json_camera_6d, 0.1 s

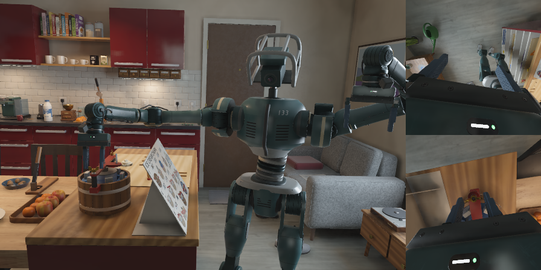R -410 115 1115, 0 100 -8, -100 -1 -9, 45. L 509 -28 916, -3 98 20, -93 -10 35, 110. Base. Camera 564, 3 -98 -20
{"right": {"position": [-0.410, 0.115, 1.115], "rotation": [0.093, -0.077, -0.993, -0.996, -0.007, -0.092], "gripper": 0.045}, "left": {"position": [0.509, -0.028, 0.916], "rotation": [-0.366, 0.174, -0.914, -0.930, -0.100, 0.354], "gripper": 0.110}, "base": [0.000, 0.000, 0.000]}

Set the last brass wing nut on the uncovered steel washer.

{"right": {"position": [-0.410, 0.113, 1.114], "rotation": [0.101, 0.056, -0.993, -0.995, -0.008, -0.101], "gripper": 0.051}, "left": {"position": [0.509, -0.029, 0.916], "rotation": [-0.366, 0.175, -0.914, -0.930, -0.100, 0.354], "gripper": 0.110}, "base": [0.000, 0.000, 0.000]}
